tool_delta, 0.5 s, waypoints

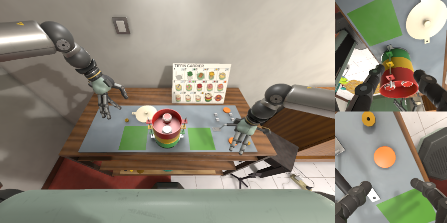R 385 589 287, 0 100 0, -40 0 -91, 60, tips 0 -40 145, 23 103 129, 0 38 147, -23 102 130. L -237 417 379, 36 93 -10, 42 -6 90, 45, tips 0 44 145, 23 -92 137, 0 -18 157, -23 -92 137. Base. Head 0 52. Camera 699, 0 79 61, 100 0 0

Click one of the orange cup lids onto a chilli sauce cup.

R523489543502499512501i500500500m500500500r500501499 L500500500t500500500i500500500m500500500r500500501 B500500500 E501500
